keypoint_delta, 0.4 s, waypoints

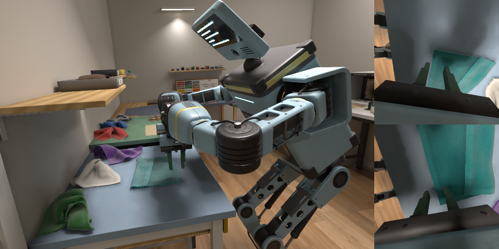R -89 348 905, 3 98 -21, -98 -1 -20, 35. L -56 347 741, -3 99 10, -98 -1 -19, 34. Base. Camera 1162, -1 25 97, 100 5 0

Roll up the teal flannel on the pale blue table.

R503532511481503496490497499 L512534513484496496484504496
